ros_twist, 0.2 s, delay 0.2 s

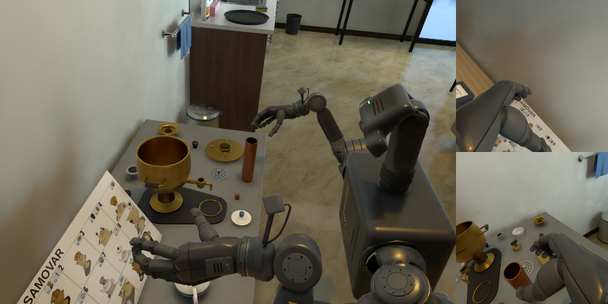R 339 -497 226, 51 61 -61, 77 -64 0, 72, tips 15 3 125, 21 90 126, 4 90 125, -12 91 122, -27 89 109. L 490 241 465, 73 -64 -24, -66 -75 -1, 96, tips 15 12 123, 21 -106 124, 4 -106 125, -13 -107 122, -28 -104 102. Base. Camera 362 611 921, 8 -80 -60, -99 -14 6

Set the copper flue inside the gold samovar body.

right_twist: {linear: {x: 0.061, y: 0.082, z: -0.083}, angular: {x: 0.00, y: 0.00, z: 0.00}}
right_gripper: {position: 0.072}
right_thumb: {thumb_x: 0.000, thumb_y: 0.000, thumb_z: 0.000}
right_index: {index_x: 0.000, index_y: 0.000, index_z: 0.000}
right_middle: {middle_x: 0.000, middle_y: 0.000, middle_z: 0.000}
right_ring: {ring_x: 0.000, ring_y: 0.000, ring_z: 0.000}
right_little: {little_x: 0.000, little_y: 0.000, little_z: 0.000}
left_twist: {linear: {x: 0.000, y: 0.000, z: 0.000}, angular: {x: 0.00, y: 0.00, z: 0.00}}
left_gripper: {position: 0.096}
left_thumb: {thumb_x: 0.000, thumb_y: 0.000, thumb_z: 0.000}
left_index: {index_x: 0.000, index_y: 0.000, index_z: 0.000}
left_middle: {middle_x: 0.000, middle_y: 0.000, middle_z: 0.000}
left_ring: {ring_x: 0.000, ring_y: 0.000, ring_z: 0.000}
left_little: {little_x: 0.000, little_y: 0.000, little_z: 0.000}
cmd_vel: {linear: {x: 0.000, y: 0.000}, angular: {z: 0.00}}
